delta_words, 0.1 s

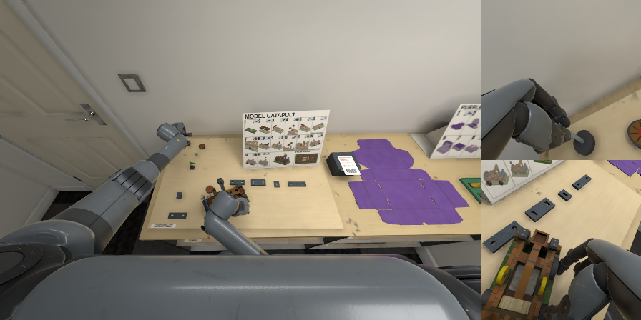R -32 712 227, -40 91 12, 91 37 18, 31, tips 16 14 123, 26 78 125, 6 43 74, -13 40 66. L -326 689 630, -3 99 16, 17 17 -97, 0, tips 17 -39 124, 24 -55 125, 6 -51 125, -13 -41 67. Base. Head 0 56. Camera 773, 0 83 56, 100 0 0

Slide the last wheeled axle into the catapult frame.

R right 0 open 1t500499500i500500500m500500500r500500500 L left 1 up 10t501494498i500504499m500503498r500500497 B500500500
